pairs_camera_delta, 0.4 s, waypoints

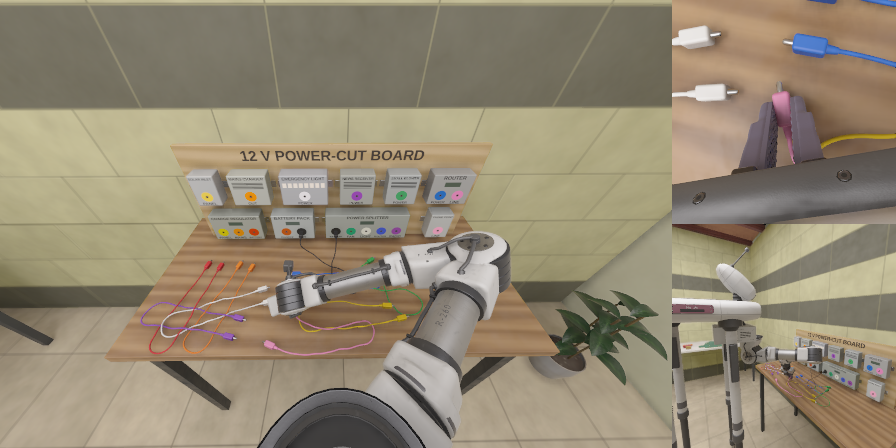R -142 236 682, -22 36 91, 91 -27 32, 13. Base. Camera 1442, 0 -76 -65

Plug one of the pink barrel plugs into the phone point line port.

position x=+14 y=-62 z=-48 grip=-13 | base forward=+0 left=+0 turn_left=+0.0
